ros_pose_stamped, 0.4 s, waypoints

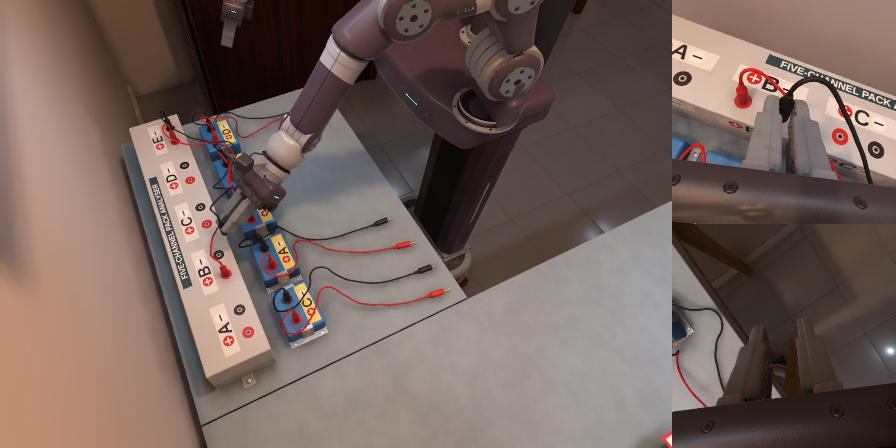R 416 -406 159, 31 -14 -94, -41 -91 0, 25. L 599 157 165, 79 18 -58, 21 -98 -1, 11. Base. Camera 615 655 870, -24 -49 -84, -90 43 0
right_pose: {position: {x: 0.4160, y: -0.4060, z: 0.1589}, orientation: {x: 0.963, y: -0.205, z: 0.171, w: 0.035}}
right_gripper: {position: 0.0248}
left_pose: {position: {x: 0.5990, y: 0.1566, z: 0.1649}, orientation: {x: -0.885, y: -0.093, z: -0.453, w: 0.054}}
left_gripper: {position: 0.0111}
base: {forward: 0.0000, left: 0.0000, turn_left: 0.000}

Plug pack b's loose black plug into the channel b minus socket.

right_pose: {position: {x: 0.4152, y: -0.4061, z: 0.1592}, orientation: {x: 0.963, y: -0.206, z: 0.171, w: 0.035}}
left_pose: {position: {x: 0.6067, y: 0.1586, z: 0.1326}, orientation: {x: -0.884, y: -0.093, z: -0.454, w: 0.053}}
left_gripper: {position: 0.0000}
base: {forward: 0.0000, left: 0.0001, turn_left: 0.000}
